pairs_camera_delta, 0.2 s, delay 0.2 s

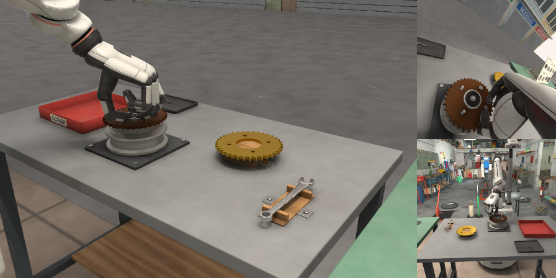R -167 -38 930, 1 91 40, 97 -11 22, 8, tips 25 46 155, 25 88 157, 9 62 105, -14 57 93, -31 55 84. Base. Camera 409, -1 -92 -39

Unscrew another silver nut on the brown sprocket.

position x=-1 y=+0 z=+0 rotation rx=+0.1 ry=+37.1 rz=+15.5 grip=-1 thumb thumb_x=+0 thumb_y=+0 thumb_z=+0 index index_x=+0 index_y=-1 index_z=+0 middle middle_x=+0 middle_y=+0 middle_z=+0 ring ring_x=+0 ring_y=+0 ring_z=+0 little little_x=+1 little_y=+0 little_z=+0 | base forward=+0 left=+0 turn_left=+0.0
